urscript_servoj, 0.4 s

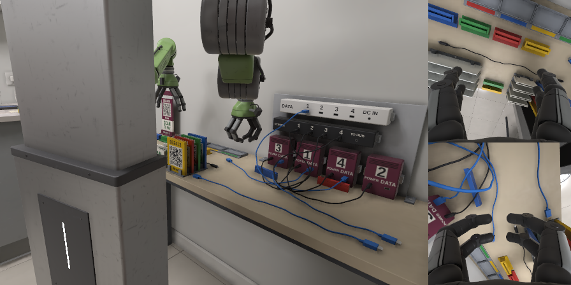R joints -18 -20 65 55 137 125 8, 460 -73 125, 0 1 -100, -83 56 0, 22, tips 18 -19 131, 18 19 130, -18 19 131, -18 -18 130. L joints 17 45 -25 100 74 -164 148, 559 342 208, 2 1 -100, 1 -100 -1, 126, tips 18 74 147, 18 -74 147, -18 -74 147, -18 74 147. Torso joints 801. Base. Camera -404 -408 367, 85 45 -26, 47 -88 2
servoj([-0.3128, -0.3410, 1.1408, 0.9533, 2.3898, 2.1736, 0.1461]) # right
rq_move(211) # right
set_thumb([0.018, -0.019, 0.131]) # right
set_index([0.018, 0.019, 0.130]) # right
set_middle([-0.018, 0.019, 0.131]) # right
set_ring([-0.018, -0.018, 0.130]) # right
servoj([0.2916, 0.7812, -0.4407, 1.7458, 1.2880, -2.8570, 2.5820]) # left
rq_move(0) # left
set_thumb([0.018, 0.074, 0.147]) # left
set_index([0.018, -0.074, 0.147]) # left
set_middle([-0.018, -0.074, 0.147]) # left
set_ring([-0.018, 0.074, 0.147]) # left
set_torso([0.801])
set_base([0.000, 0.000, 0.0000])

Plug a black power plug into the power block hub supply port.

servoj([-0.4421, -0.1989, 0.9380, 0.8291, 2.5508, 1.8903, 0.0551]) # right
rq_move(212) # right
set_thumb([0.018, -0.018, 0.131]) # right
set_middle([-0.018, 0.018, 0.131]) # right
servoj([0.2918, 0.7827, -0.4422, 1.7460, 1.2912, -2.8599, 2.5848]) # left
set_base([0.000, 0.000, 0.0001])
